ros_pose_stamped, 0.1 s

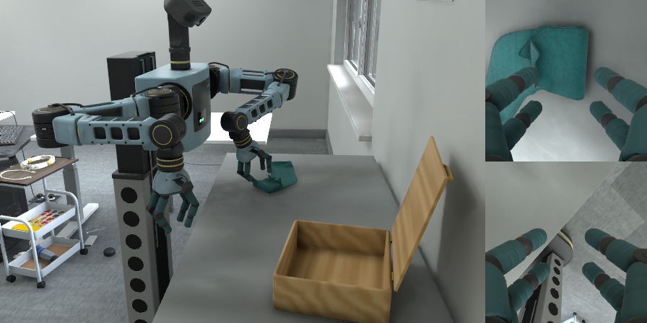R 170 -467 141, 0 0 -100, -70 -71 0, 33, tips 19 -25 131, 19 25 131, -19 24 131, -19 -24 131. L 277 97 59, 31 31 -90, -62 -65 -44, 48, tips 19 32 131, 19 -32 131, -19 -32 131, -19 32 131. Base. Camera 530 -1436 639, -19 93 -32, 98 19 -1
right_pose: {position: {x: 0.1702, y: -0.4671, z: 0.1407}, orientation: {x: -0.926, y: 0.379, z: 0.001, w: 0.000}}
right_gripper: {position: 0.0330}
right_thumb: {thumb_x: 0.0190, thumb_y: -0.0246, thumb_z: 0.1311}
right_index: {index_x: 0.0186, index_y: 0.0245, index_z: 0.1311}
right_middle: {middle_x: -0.0186, middle_y: 0.0240, middle_z: 0.1306}
right_ring: {ring_x: -0.0186, ring_y: -0.0242, ring_z: 0.1310}
left_pose: {position: {x: 0.2774, y: 0.0969, z: 0.0595}, orientation: {x: -0.904, y: 0.363, z: -0.085, w: 0.208}}
left_gripper: {position: 0.0484}
left_thumb: {thumb_x: 0.0189, thumb_y: 0.0321, thumb_z: 0.1313}
left_index: {index_x: 0.0186, index_y: -0.0325, index_z: 0.1311}
left_middle: {middle_x: -0.0186, middle_y: -0.0321, middle_z: 0.1310}
left_ring: {ring_x: -0.0186, ring_y: 0.0320, ring_z: 0.1310}
base: {forward: 0.0000, left: 0.0000, turn_left: 0.000}

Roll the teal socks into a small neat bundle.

right_pose: {position: {x: 0.1703, y: -0.4669, z: 0.1409}, orientation: {x: -0.926, y: 0.379, z: 0.000, w: 0.000}}
right_gripper: {position: 0.0333}
right_thumb: {thumb_x: 0.0190, thumb_y: -0.0254, thumb_z: 0.1312}
right_index: {index_x: 0.0186, index_y: 0.0244, index_z: 0.1311}
right_middle: {middle_x: -0.0186, middle_y: 0.0246, middle_z: 0.1307}
right_ring: {ring_x: -0.0186, ring_y: -0.0245, ring_z: 0.1310}
left_pose: {position: {x: 0.2869, y: 0.0933, z: 0.0346}, orientation: {x: -0.909, y: 0.351, z: -0.082, w: 0.209}}
left_gripper: {position: 0.0403}
left_thumb: {thumb_x: 0.0189, thumb_y: 0.0272, thumb_z: 0.1313}
left_index: {index_x: 0.0186, index_y: -0.0275, index_z: 0.1311}
left_middle: {middle_x: -0.0186, middle_y: -0.0271, middle_z: 0.1310}
left_ring: {ring_x: -0.0186, ring_y: 0.0270, ring_z: 0.1310}
base: {forward: 0.0001, left: -0.0001, turn_left: 0.000}
